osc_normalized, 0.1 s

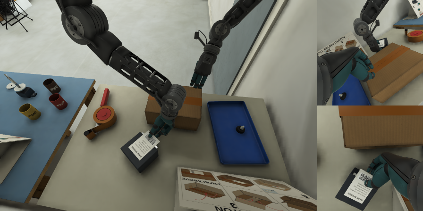R 360 -61 888, 41 -67 -62, -37 50 -79, 28, tips 15 25 124, 23 68 126, 6 68 125, -10 41 66. L 181 153 989, 5 -20 -98, -87 47 -14, 11, tips 15 -34 123, 21 -59 125, 4 -61 125, -12 -62 122. Base. Camera 636 -54 1482, -58 5 -81, 14 99 -4

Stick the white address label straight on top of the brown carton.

[0.008, -0.012, -0.013, 0.000, 0.000, 0.000, 0.42, 0.000, 0.000, 0.000, 0.000, 0.000, 0.000, 0.000, 0.000, 0.000, 0.000, 0.000, 0.000, 0.000, 0.000, 0.000, 0.000, 0.000, 0.000, 1.00, 0.004, -0.049, -0.022, -0.003, 0.030, -0.013, 0.002, 0.018, -0.007, 0.000, 0.000, 0.000, 0.000, 0.000, 0.000]
